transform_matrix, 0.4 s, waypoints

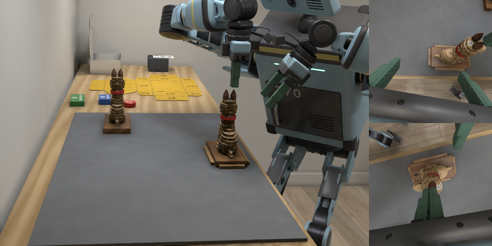R 480 -75 231, 0 0 -100, 76 65 0, 2. L 528 50 219, 29 -50 -82, -86 -50 0, 110. Base. Camera 1667 524 515, -80 -52 -30, -55 83 4
right matrix: -0.647 0.763 0.002 0.480 0.763 0.647 -0.003 -0.075 -0.004 0.000 -1.000 0.231; gripper: 0.002
left matrix: 0.416 -0.863 0.286 0.528 -0.706 -0.505 -0.496 0.050 0.573 0.004 -0.820 0.219; gripper: 0.110
base: 0.000 0.000 0.000

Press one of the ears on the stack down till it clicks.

right matrix: -0.648 0.762 -0.001 0.480 0.762 0.648 0.002 -0.076 0.002 0.000 -1.000 0.224; gripper: 0.000
left matrix: 0.416 -0.863 0.286 0.529 -0.707 -0.505 -0.496 0.049 0.572 0.004 -0.820 0.219
